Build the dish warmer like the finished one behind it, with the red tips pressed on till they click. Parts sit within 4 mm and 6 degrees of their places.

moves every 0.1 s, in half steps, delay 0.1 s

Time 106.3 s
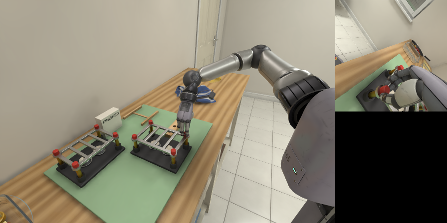C531 R515598375500600500462500407014t512526605i521553605m505552605r492536548e590539418

R499476493t500492500m500507500r500499504
R496476487r500498505
R487482473r500499505
R483490463i499501500
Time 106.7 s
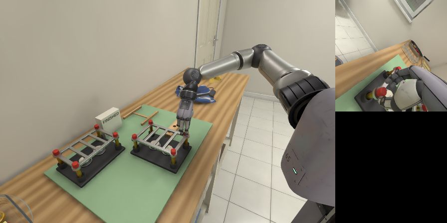C531 R515595374500600500462500407029t512518605i521560605m505560605r492534551e590538418

R483498466501500499500r500500502
R489506477
R494514489r500500501
R499524496
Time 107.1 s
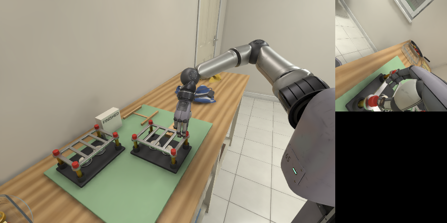C531 R512594369500600501462501407030t512517605i520561605m505561605r492534555e586534417

R501528499t500501500
R501534499
Rt501501500
R501532501
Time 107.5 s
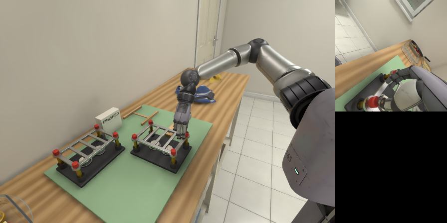C531 R512595369500600501462501407030t512518604i520561605m505561605r492534555e584533417

hold
Rt502502501
Rt503502501
hold
R500520500
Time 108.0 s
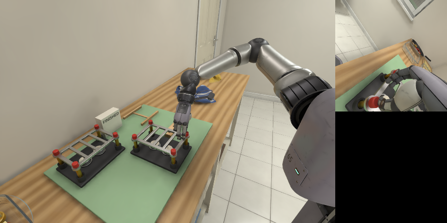C531 R512596369500600503462502407031t511517604i520561605m505561605r492534555e584533417

R500502500t503502501e508516506
R503484500494498500500t504492501i500509500m500510500
R507466499494494500500t503485501i500513500m500514500
R517444492496486501500t501485500
